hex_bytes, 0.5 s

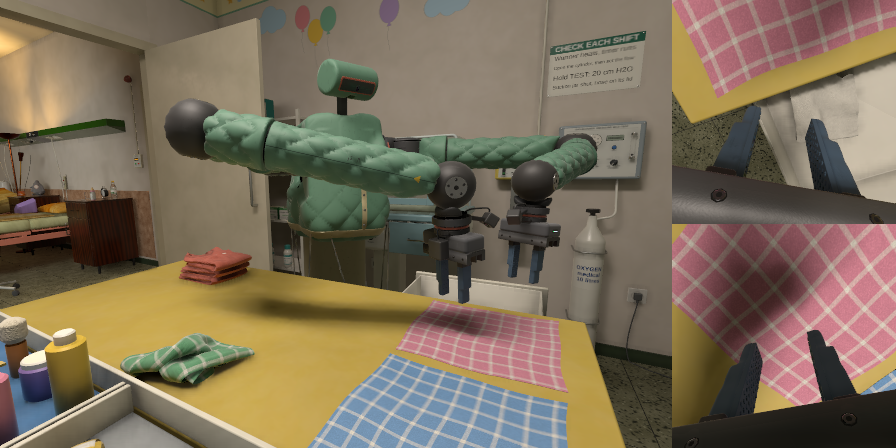R 223 240 633, 7 100 4, 46 0 -89, 40. L 410 239 728, -7 100 -4, -46 0 89, 40. Base. Camera 1143, 0 16 99, 100 2 0

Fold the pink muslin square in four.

618AE584C83576641DA37A0B87489D83777340BA3E800800800
